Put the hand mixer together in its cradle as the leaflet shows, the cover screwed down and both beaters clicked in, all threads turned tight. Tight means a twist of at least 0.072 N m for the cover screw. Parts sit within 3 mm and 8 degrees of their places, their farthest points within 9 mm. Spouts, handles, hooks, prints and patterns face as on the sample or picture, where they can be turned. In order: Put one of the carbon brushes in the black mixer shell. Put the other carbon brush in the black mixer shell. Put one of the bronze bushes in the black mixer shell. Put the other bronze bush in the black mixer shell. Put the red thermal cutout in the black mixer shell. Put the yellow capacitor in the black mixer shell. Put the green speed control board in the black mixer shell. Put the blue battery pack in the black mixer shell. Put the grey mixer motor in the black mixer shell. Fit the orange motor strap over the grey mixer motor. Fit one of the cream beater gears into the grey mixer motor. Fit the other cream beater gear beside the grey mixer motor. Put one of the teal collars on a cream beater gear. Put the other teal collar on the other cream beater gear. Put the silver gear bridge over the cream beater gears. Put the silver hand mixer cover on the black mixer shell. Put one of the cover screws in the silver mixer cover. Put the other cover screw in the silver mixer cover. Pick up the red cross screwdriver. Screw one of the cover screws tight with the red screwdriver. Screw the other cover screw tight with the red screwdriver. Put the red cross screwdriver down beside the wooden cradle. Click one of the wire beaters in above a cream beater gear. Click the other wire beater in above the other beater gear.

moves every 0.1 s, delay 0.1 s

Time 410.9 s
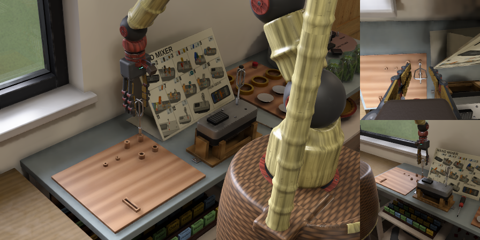C534 R475726603504600503570495571053e521583542

hold
R501498499500500500473
hold
hold
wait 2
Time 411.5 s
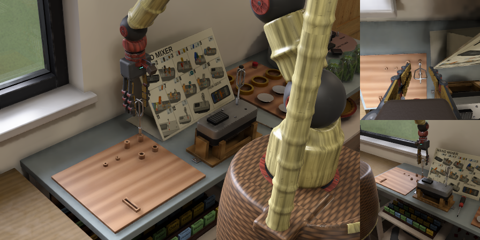C534 R475726603504600503570495571050e521583542

hold
hold
hold
hold
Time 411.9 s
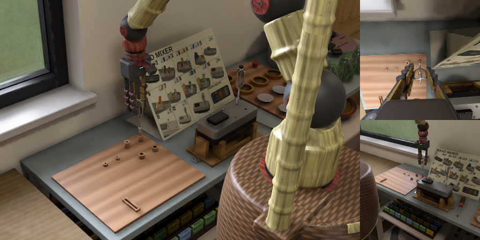C534 R475726603504600503570495571035e521583542

hold
hold
hold
hold
